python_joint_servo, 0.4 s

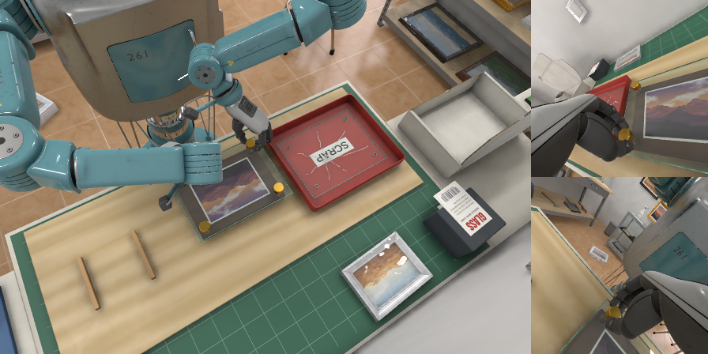R joints 94 16 -95 84 119 -103 -119, 397 -81 75, 0 0 -100, -99 -15 0, 16, tips 15 29 124, 25 61 126, 6 60 125. L joints 111 17 -114 128 70 -99 152, 395 108 74, 0 0 -100, -76 -64 0, 16, tips 16 -30 124, 25 -62 125, 6 -60 126. Torso joints 287. Base. Camera 770 -123 768, -36 28 -89, 51 86 6
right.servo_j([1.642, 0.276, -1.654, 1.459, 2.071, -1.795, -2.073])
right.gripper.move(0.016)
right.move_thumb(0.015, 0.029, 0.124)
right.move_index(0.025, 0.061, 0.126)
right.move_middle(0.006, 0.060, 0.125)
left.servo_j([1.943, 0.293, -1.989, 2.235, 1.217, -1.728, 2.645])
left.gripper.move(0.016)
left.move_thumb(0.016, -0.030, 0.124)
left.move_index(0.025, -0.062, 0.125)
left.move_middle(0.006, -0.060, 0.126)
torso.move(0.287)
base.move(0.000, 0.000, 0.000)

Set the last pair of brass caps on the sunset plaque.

right.servo_j([1.625, 0.273, -1.660, 1.452, 2.055, -1.784, -2.080])
right.gripper.move(0.001)
right.move_thumb(0.017, 0.046, 0.119)
right.move_index(0.023, 0.051, 0.123)
right.move_middle(0.006, 0.053, 0.123)
left.servo_j([1.923, 0.290, -2.007, 2.233, 1.190, -1.722, 2.655])
left.gripper.move(0.001)
left.move_thumb(0.017, -0.046, 0.119)
left.move_index(0.023, -0.053, 0.122)
left.move_middle(0.006, -0.053, 0.122)
